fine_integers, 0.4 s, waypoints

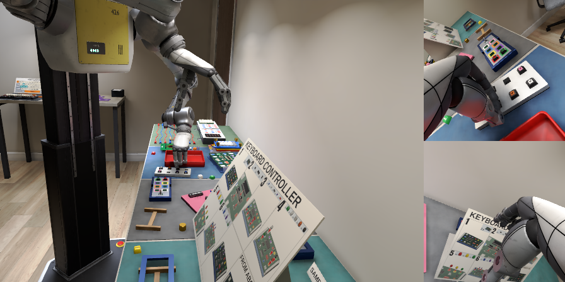R 622 -98 355, 5 3 -100, 91 41 6, 104, tips 9 -10 133, 25 112 135, 7 113 135, -11 113 131. L 318 187 23, 4 -4 -100, -56 83 -6, 0, tips 19 -44 122, 20 -58 123, 7 -48 77, -11 -44 69. Base. Camera 1036 -698 480, -51 81 -28, 84 54 6
62213,-9758,35505,16946,26095,781,10370,876,-998,13307,2488,11225,13492,651,11268,13535,-1136,11308,13135,31826,18747,2285,-9106,29838,-820,0,1855,-4380,12210,1964,-5817,12343,712,-4752,7688,-1099,-4360,6893,0,0,0

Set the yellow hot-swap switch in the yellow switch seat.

62218,-9763,35506,16947,26095,789,10370,877,-994,13308,2491,11222,13493,654,11266,13535,-1140,11305,13136,31857,18763,3497,-9104,29836,-818,0,1856,-4836,12012,2026,-5436,12177,713,-4753,7295,-1098,-4412,6411,2,-1,-1
